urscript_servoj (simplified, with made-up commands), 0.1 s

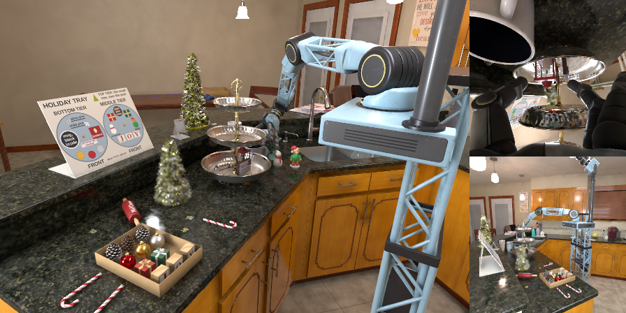R joints 35 80 -19 59 -119 -84 -54, 714 -386 157, 19 73 -66, -95 32 8, 78, tips 0 -52 176, 30 125 157, 0 50 178, -30 125 157. Torso joints 877. Base. Camera -94 1044 681, 52 -78 -35, -83 -56 1
servoj([0.6082, 1.4045, -0.3392, 1.0242, -2.0847, -1.4710, -0.9339])
rq_move(124)
set_thumb([0.000, -0.052, 0.176])
set_index([0.030, 0.125, 0.157])
set_middle([0.000, 0.050, 0.178])
set_ring([-0.030, 0.125, 0.157])
set_torso([0.877])
set_base([0.000, 0.000, 0.0000])

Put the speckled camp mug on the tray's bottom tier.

servoj([0.6358, 1.3977, -0.3268, 1.0370, -2.0533, -1.4587, -0.9542])
rq_move(113)
set_thumb([0.000, -0.057, 0.176])
set_middle([0.000, 0.054, 0.178])
set_ring([-0.030, 0.124, 0.157])
set_base([0.000, 0.000, 0.0003])
